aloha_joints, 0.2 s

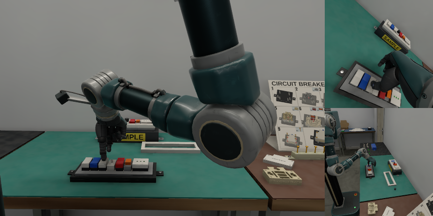R joints 4 23 -47 113 -8 -75 52, 401 -25 52, -3 1 -100, 100 1 -3, 33, tips 15 14 124, 15 79 125, 6 44 74, -10 40 66, -21 39 60. Torso joints 858. Base. Camera -224 -176 309, 98 -1 -19, -1 -100 2
[0.071, 0.404, -0.815, 1.975, -0.145, -1.315, 0.913, 0.34, 0.015, 0.014, 0.124, 0.015, 0.079, 0.125, 0.006, 0.044, 0.074, -0.010, 0.040, 0.066, -0.021, 0.039, 0.060, 0.858, 0.000, 0.000, 0.000]

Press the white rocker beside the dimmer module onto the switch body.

[0.064, 0.411, -0.812, 2.012, -0.165, -1.331, 0.913, 0.29, 0.016, 0.018, 0.125, 0.015, 0.076, 0.125, 0.006, 0.044, 0.074, -0.010, 0.040, 0.066, -0.021, 0.039, 0.060, 0.859, 0.000, 0.000, 0.000]
